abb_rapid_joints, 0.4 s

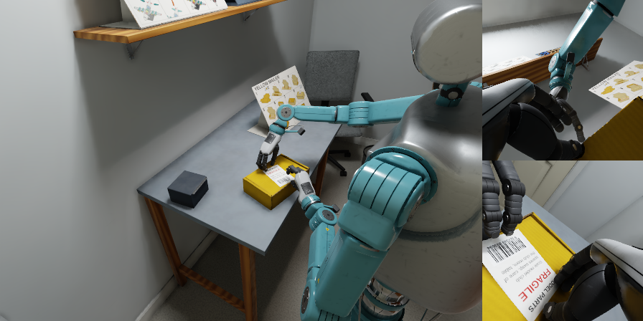R joints 66 12 -62 64 83 -68 -52, 530 2 88, 1 1 -100, 0 100 1, 28, tips 15 25 124, 21 69 126, 4 68 125. L joints 4 23 -57 108 -98 -38 107, 411 2 95, 82 -35 -45, -42 17 -89, 24, tips 15 -26 125, 21 -65 126, 4 -66 125. Torso joints 337. Base. Camera -21 625 734, 61 -53 -60, -68 -73 -5
T_ROB_R: MoveAbsJ [66.2,11.8,-61.9,63.5,82.9,-68.5,-51.6], vmax, fine, tool0;
T_ROB_R: g_MoveTo 28.2;
T_ROB_R: Set_thumb [15.1,25.0,124.4];
T_ROB_R: Set_index [21.0,68.8,125.7];
T_ROB_R: Set_middle [4.0,67.7,125.2];
T_ROB_L: MoveAbsJ [4.5,22.9,-57.0,108.1,-98.4,-37.9,107.0], vmax, fine, tool0;
T_ROB_L: g_MoveTo 24.2;
T_ROB_L: Set_thumb [15.2,-26.4,124.8];
T_ROB_L: Set_index [21.2,-65.4,125.6];
T_ROB_L: Set_middle [4.2,-65.8,125.0];
Set_torso [336.7];
Set_base [0.0,0.0,0.0];

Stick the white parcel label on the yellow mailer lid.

T_ROB_R: MoveAbsJ [65.8,11.7,-62.2,62.8,82.6,-68.3,-52.1], vmax, fine, tool0;
T_ROB_R: g_MoveTo 29.6;
T_ROB_R: Set_thumb [16.1,24.1,125.6];
T_ROB_R: Set_index [21.1,69.0,126.6];
T_ROB_R: Set_middle [4.1,67.1,125.5];
T_ROB_L: MoveAbsJ [4.6,22.8,-56.1,109.2,-96.8,-37.0,105.2], vmax, fine, tool0;
T_ROB_L: g_MoveTo 23.3;
T_ROB_L: Set_thumb [15.0,-27.9,123.7];
T_ROB_L: Set_index [21.2,-65.5,125.6];
T_ROB_L: Set_middle [4.3,-65.6,125.0];
